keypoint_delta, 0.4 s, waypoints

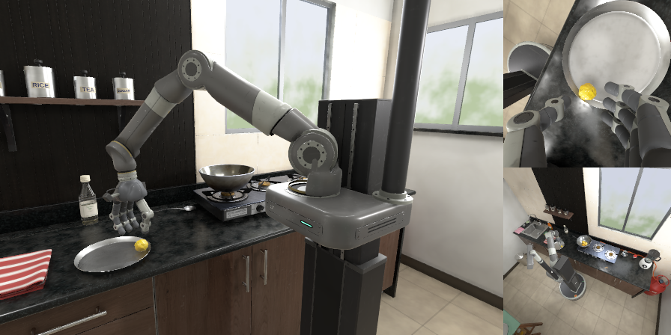R -408 416 898, 10 99 -4, -90 11 43, 57, tips 0 -41 176, 30 39 178, 0 39 178, -30 39 178. Base. Camera 1346, 0 21 98, 100 -1 0

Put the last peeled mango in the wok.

R499548510513493501518503487t500501500i500500500m500500500r500500500 B500500500
